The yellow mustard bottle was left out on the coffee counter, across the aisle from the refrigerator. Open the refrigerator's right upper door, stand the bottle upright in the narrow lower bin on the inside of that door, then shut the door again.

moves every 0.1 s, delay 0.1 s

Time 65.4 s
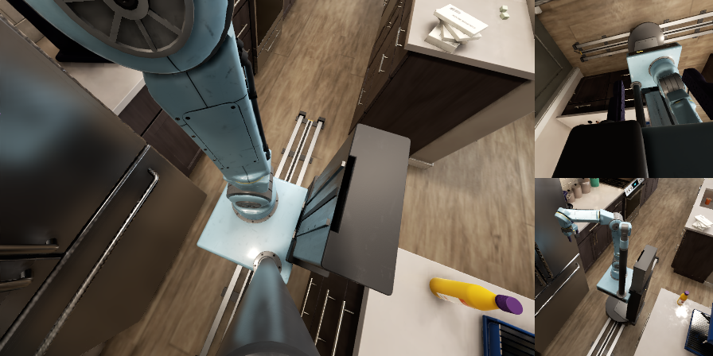C569 R404547274499600501537500593072e482511289 E431569

hold
E509495
E532482
E564463
E597444
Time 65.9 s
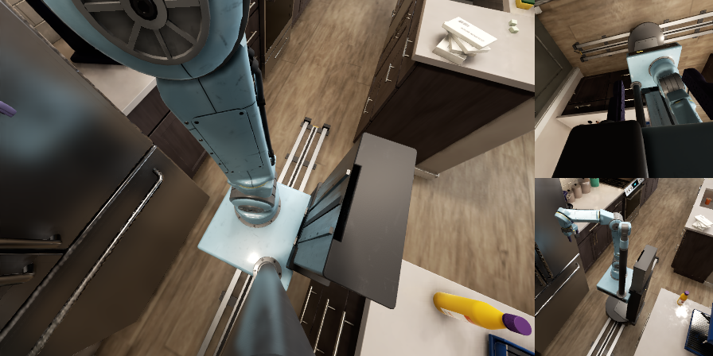C566 R407548280500600501544500590072e486511290 E436566

E623429
E637421
E637421
E622429
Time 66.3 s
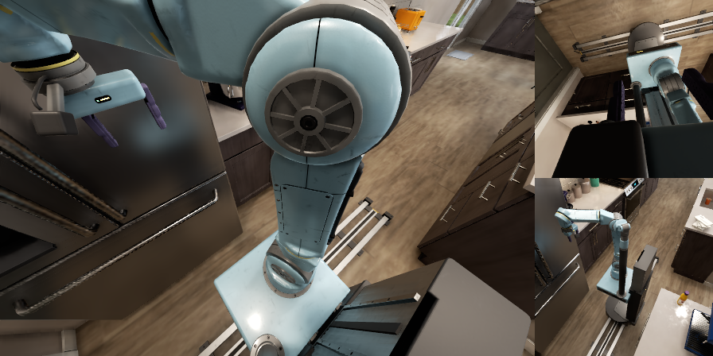C549 R441553316500600501583500556072e515516285 E466549

E596445
E561465
hold
hold
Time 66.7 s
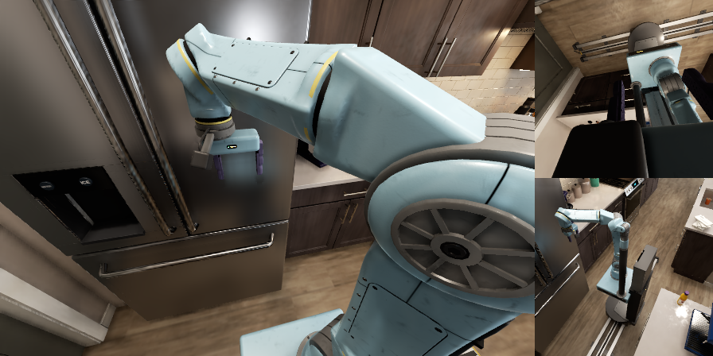C535 R480557330500600501598500518072e534521272 E489535

hold
hold
hold
hold
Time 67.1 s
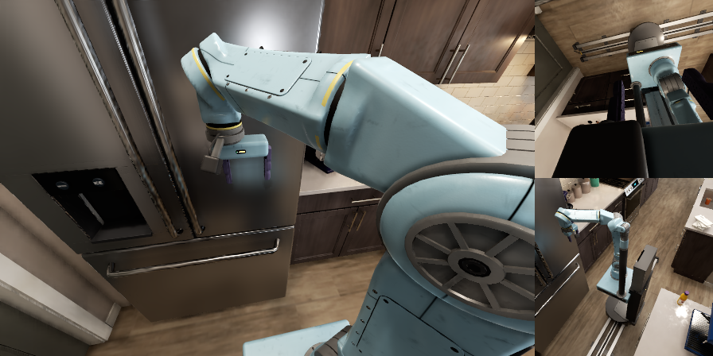C535 R481557330500600501599500517072e535521271 E490535

hold
B500502497
B500506492
B500511485
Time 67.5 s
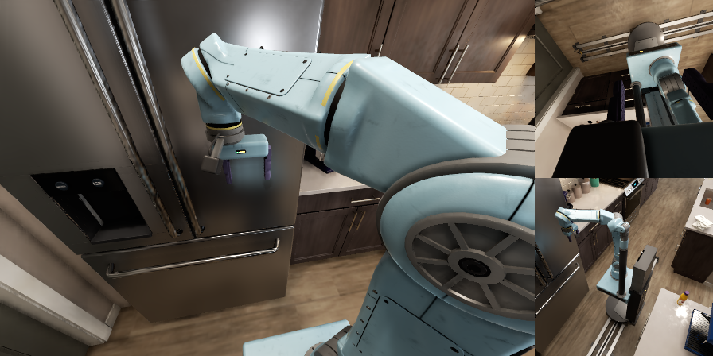C535 R481557330500600501599500517072e535521271 E490535

B500517477
B500522470
B499527464
B498532458
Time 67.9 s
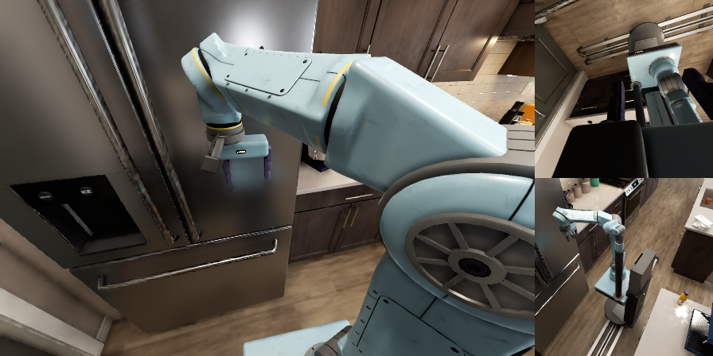C535 R481557330500600501599500517072e535521271 E490535

B497537452
B494542446
B492547441
B490551438
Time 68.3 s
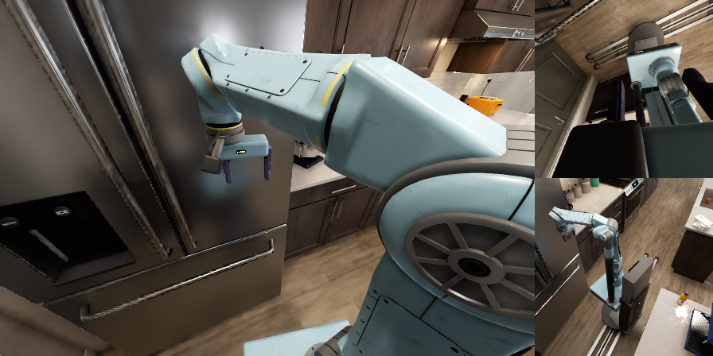C535 R481557330500600501599500517072e537521272 E490535

B486554434
B481558429
B477560426
B473563424
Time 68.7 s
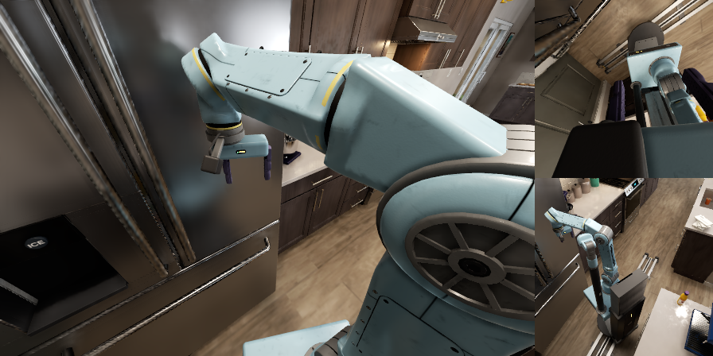C535 R481557330500600501599500517072e535521271 E490535

B468563422
B464561421
B461559421
B457557421
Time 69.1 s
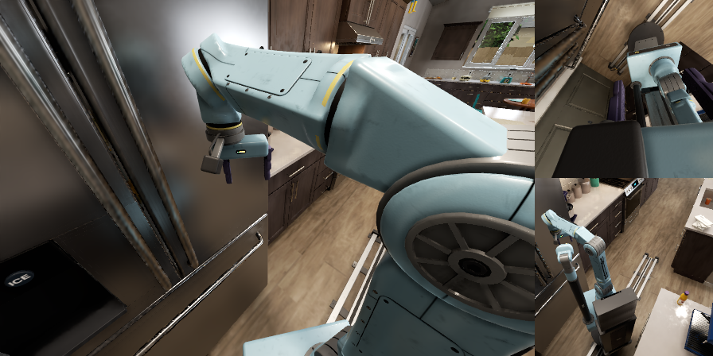C535 R481557330500600501599500517072e537521274 E490535

B453554421
B452548424
B451544426
B452539429
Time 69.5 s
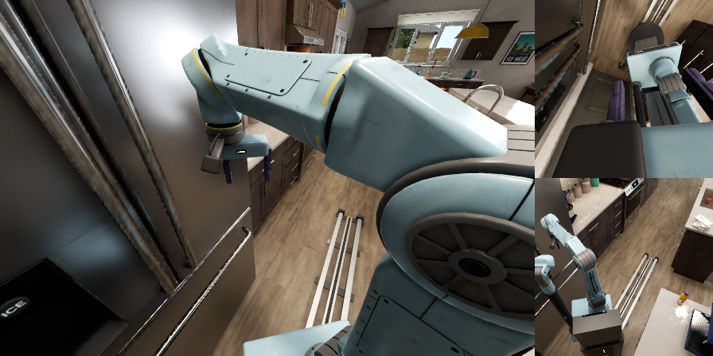C535 R481557330500600501599500517072e536521274 E490535

B452534431
B454529435
B457524440
B460520444
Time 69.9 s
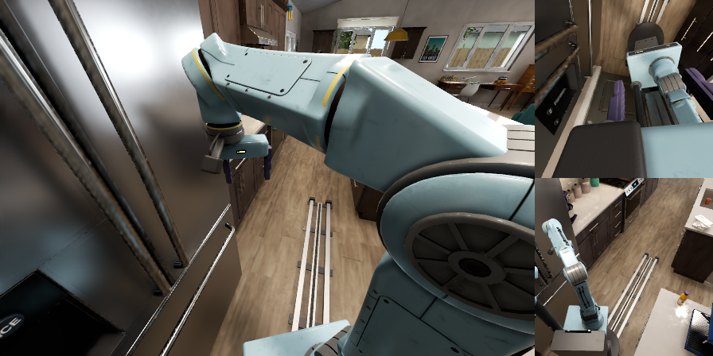C535 R481557330500600501599500517072e535521274 E490535

B464516449
B468512455
B473510462
B477507467
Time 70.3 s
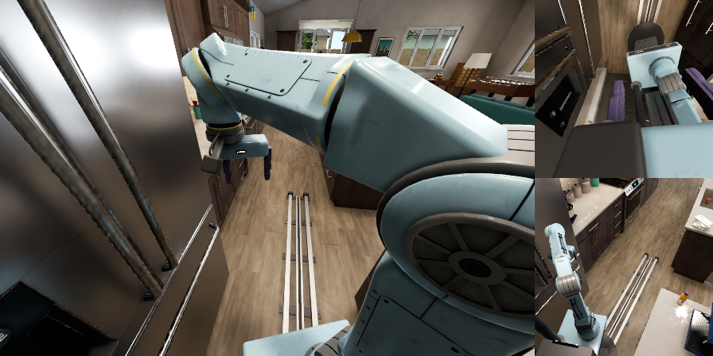C535 R481557330500600501599500517072e535521273 E490535

B482505474
B487504481
B492501489
B496500495
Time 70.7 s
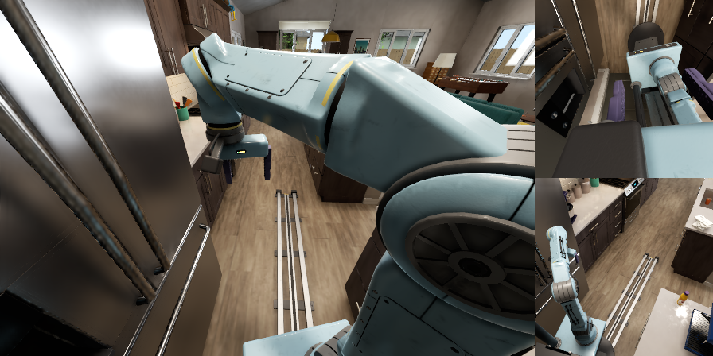C535 R481557330500600501599500517072e535521272 E490535

hold
hold
hold
hold
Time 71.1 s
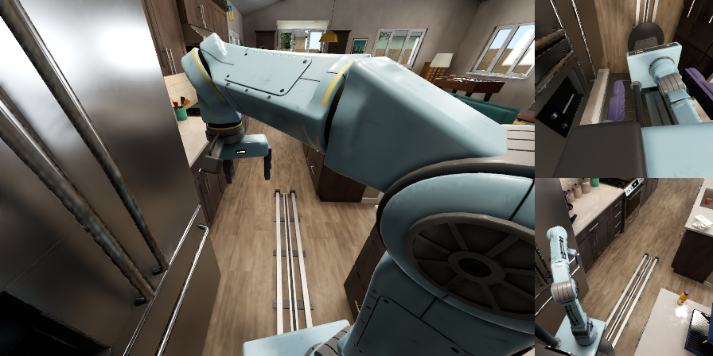C535 R481557330500600501599500517072e535521271 E490535

hold
hold
R498503505502498501500
R494508512505496502500
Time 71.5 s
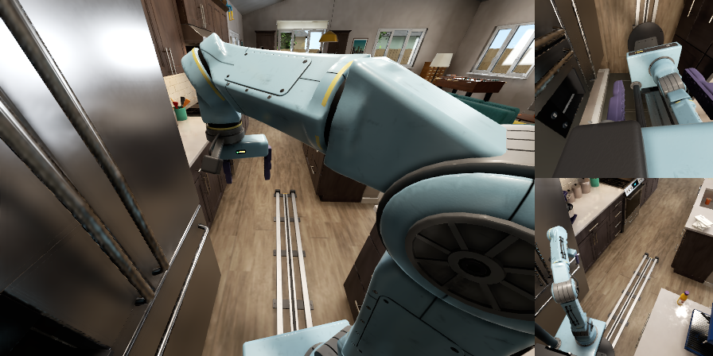C535 R481558330500600501599500517072e535521271 E490535

R490514521509494502500
R486518528512492503500
R484520532513491504500
R483520533514490505500
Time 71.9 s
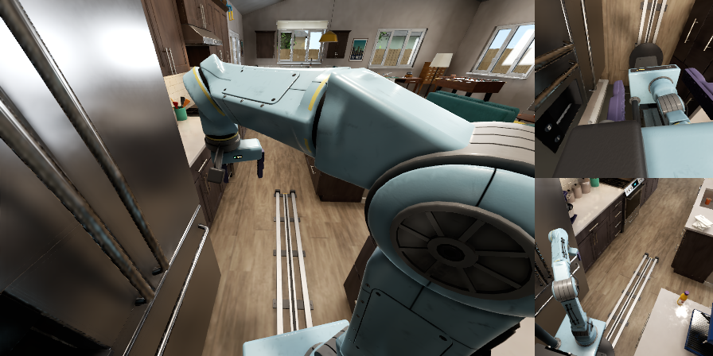C535 R476564340495599515596501527072e534521273 E490535

R482520533515490505500
R481519532516490505500
R481518530516490505500
R482518527515489505500
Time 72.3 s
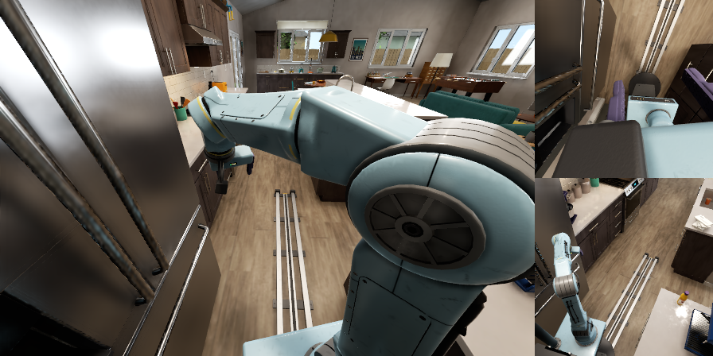C535 R468573354484592535591500542072e532522278 E490535

R482518526515489505500
R482517524515490505500
R482517522515490505500
R483517520516490505500
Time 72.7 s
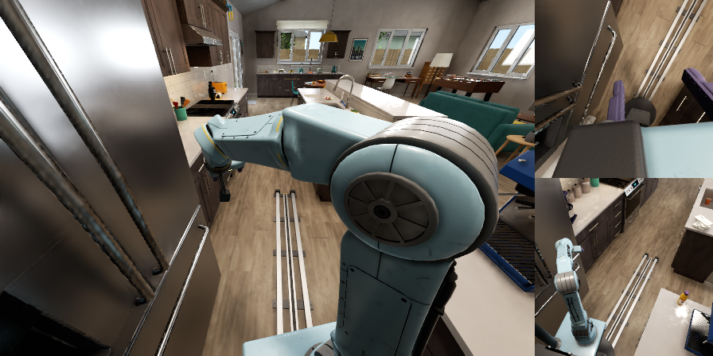C535 R459580365471581550583495556072e530522282 E490535

R484518517516490504500
R484518514515490504500
R482517509513489506500
R481516503511488507500
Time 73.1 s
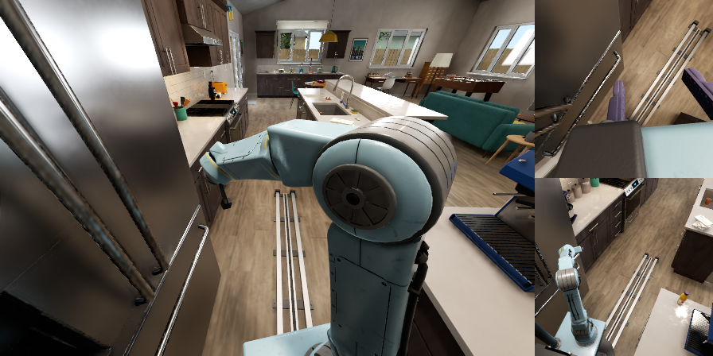C535 R452588372457566561574486566072e527524286 E490535

R480515495507487509500
R478514489504486510500
R479511486502486511500
R479511482501485511500
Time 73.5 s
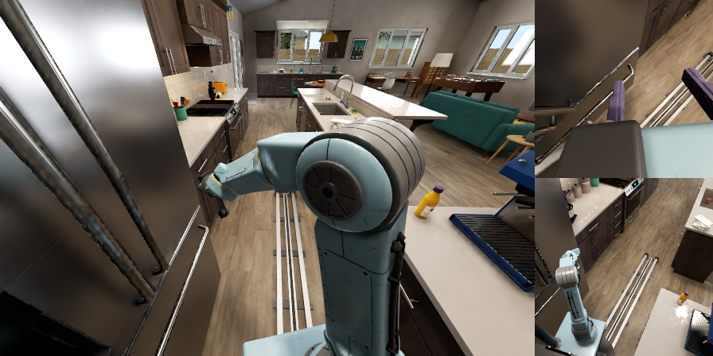C535 R441595368434552554558490581072e523525292 E490535

R481510481501485511500e495504511
R482510479501485511500
R483510477500485511500
R486509477500485511500
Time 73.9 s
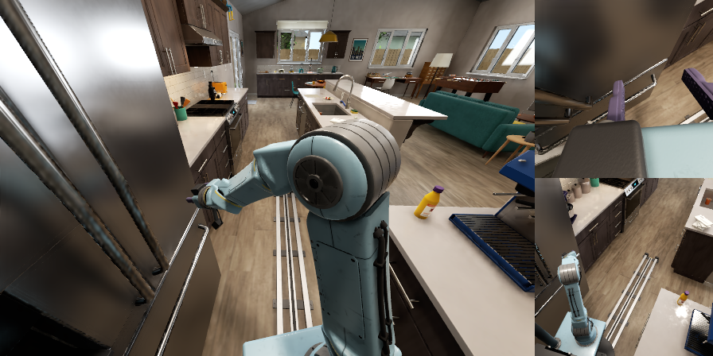C535 R433599359416539537539498592072e521527297 E490535

R488509475501485511500
R490508474501485511500
R493508474501485511500
R495508473501485511500
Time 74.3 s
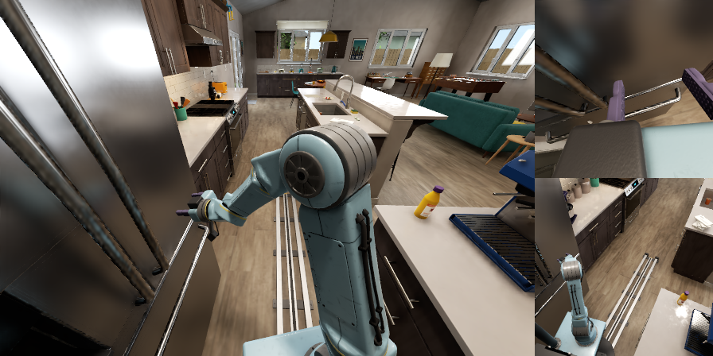C535 R429603349405526519520501598072e519529302 E490535

R497508472501485511500
R499508471501485511500
R501508472500485510500
R502507475500486509500
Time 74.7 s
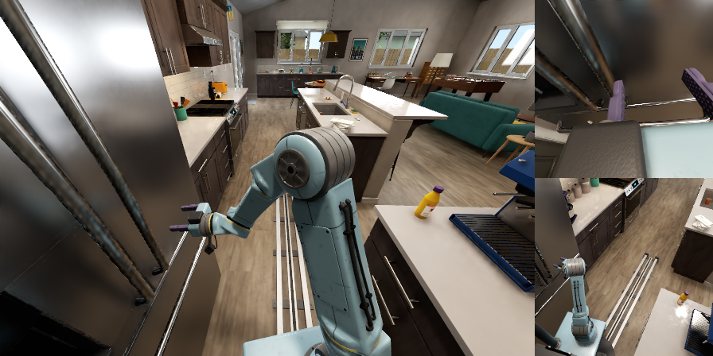C535 R428606336400510498498501600072e518534311 E490535

R503505481500490507500
R502503487500493505500
R501502494
R501501499500499501500
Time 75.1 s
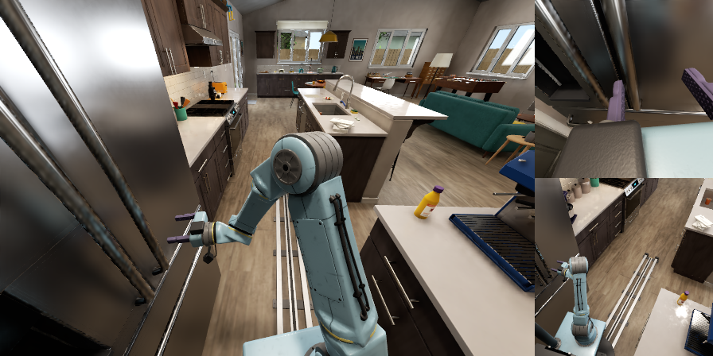C535 R430608329401500484484501599072e517538318 E490535

hold
hold
R495500498
R489499496
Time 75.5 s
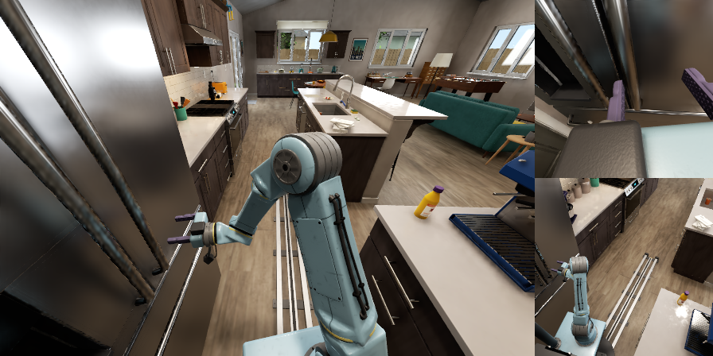C535 R430608329401500483483500599072e517538319 E490535

R482498493
R477498491
R475498491
R475498494
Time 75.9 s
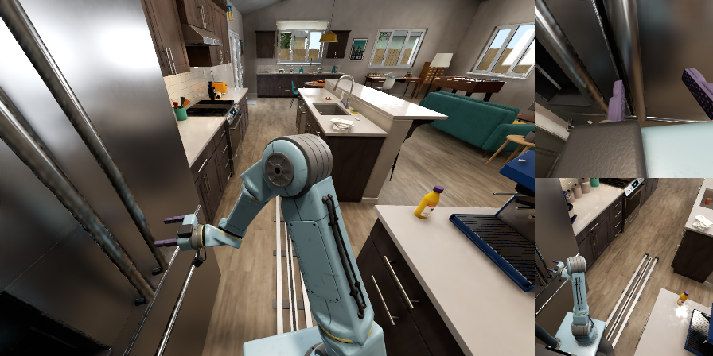C535 R421607326401500483483500599072e513539318 E490535

R479499497
R483499500500500500460
R488500501500500500460
R492500501500500500460
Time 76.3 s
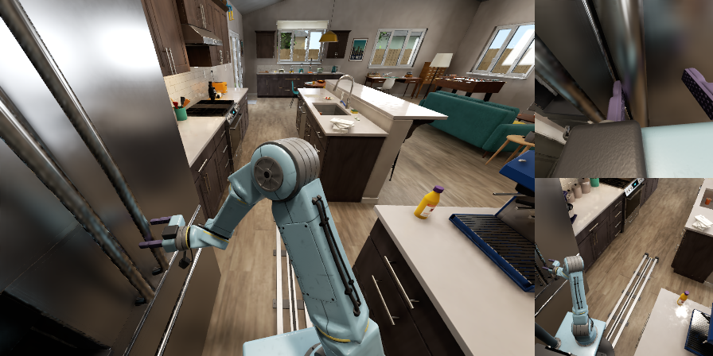C535 R412607325401500483483500599066e507541318 E490535

R496500500501500500460
R498500501501501500460
R499500501500500500460
hold
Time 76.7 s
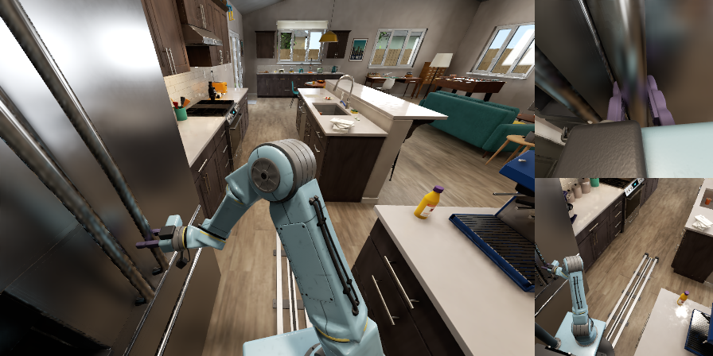C535 R411607325401500484484500599026e507541318 E490535

R500500501500500500500
hold
hold
R502500501
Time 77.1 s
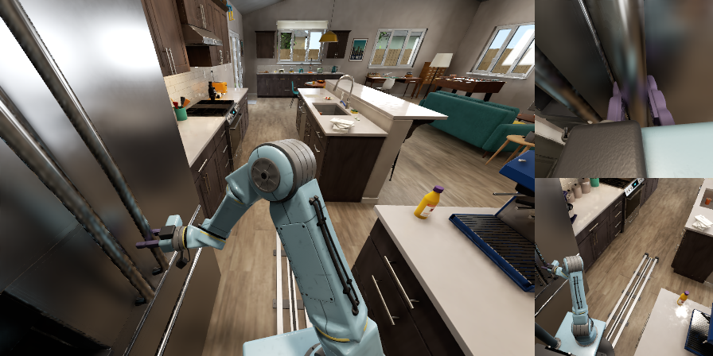C535 R411607325401500483483500599026e507542318 E490535

R505500502e501498497
R511500503500499500500
R518500504500498500500
R528500506500497500500
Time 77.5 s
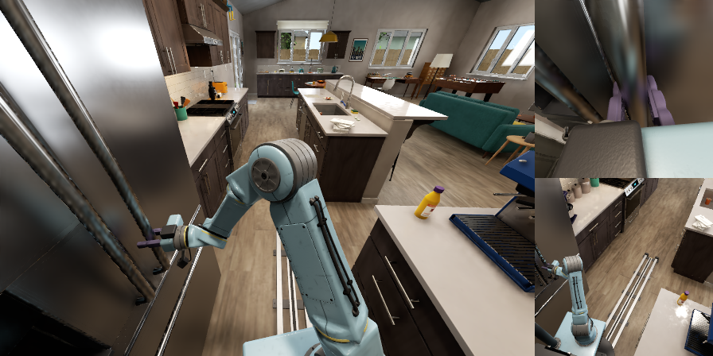C535 R412607325402500481481500598026e508541318 E490535

R539500509500497500500
R546500513500498500500
R545500515500498500500
R544500518501498500500
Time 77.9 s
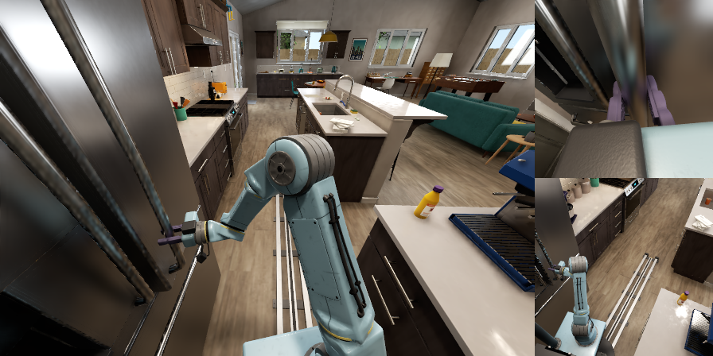C535 R427607328403500475475500597026e514540320 E490535

R547500522501499500500
R548499526501500501500e523497504
R547499528
R545499531501502501500
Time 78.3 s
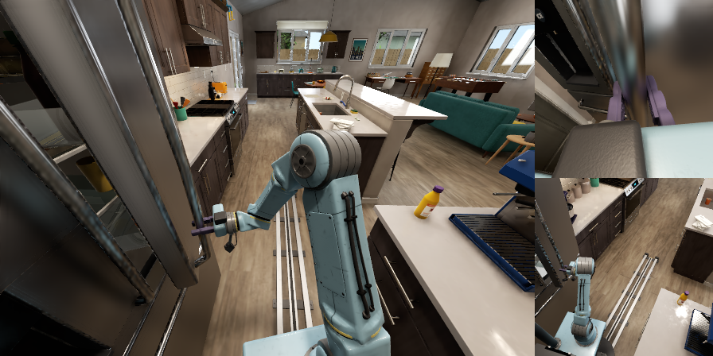C535 R447607336405500470470501595026e525538321 E490535

R544500533
R541500536501504501500
R539500537
R538500540502505501500
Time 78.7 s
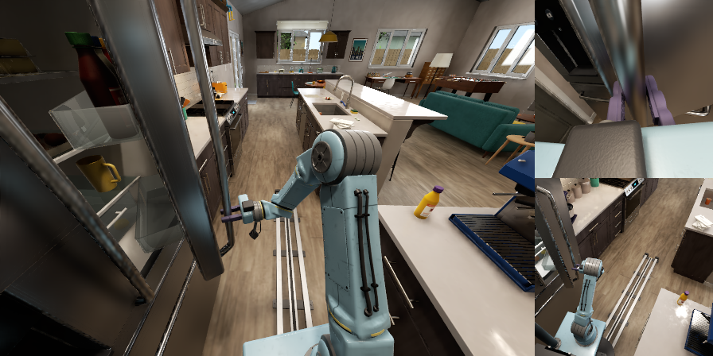C535 R466607349404501471471502596026e536539325 E490535

R536500543502506501500
R533499545502507502500
R530499546502507502500
R527499548502507502500e514514515
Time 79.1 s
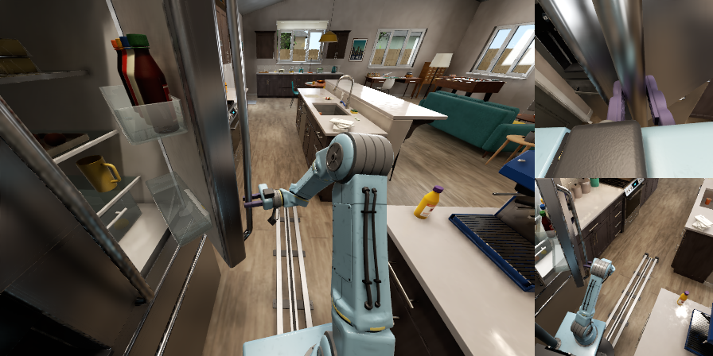C535 R483607369403501477477502597026e547544331 E490535

R525500550502507502500
R522500552502507502500
R520500553502508501500
R516500552503508502500
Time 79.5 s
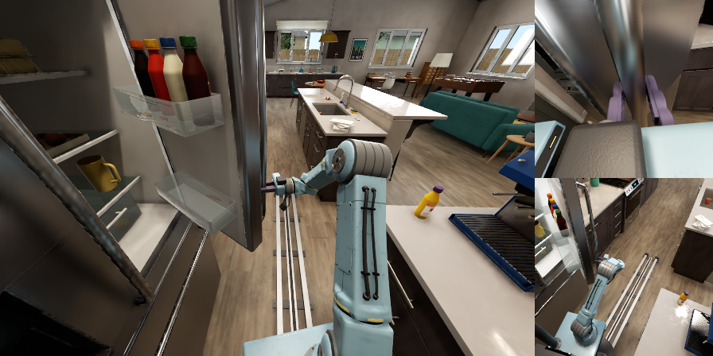C535 R492607387401501483483502599026e551550337 E490535

R514500553503507502500
R512500554502506502500
R509500553502506501500
R507500550502505501500
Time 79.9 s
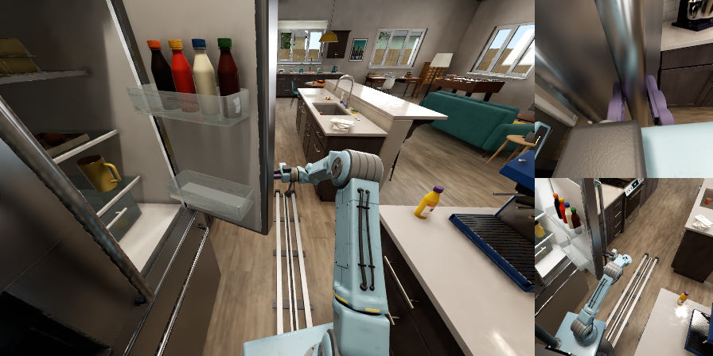C535 R499607410400501491491502600026e556561346 E490535

R504500548502505502500
R503500542
R501500534503504501500
R501500523
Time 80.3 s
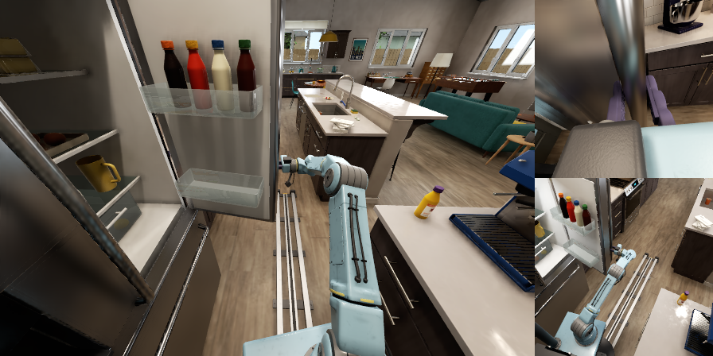C535 R500607429400501494494502600026e556576355 E490535

R500500514
R500500507
hold
hold
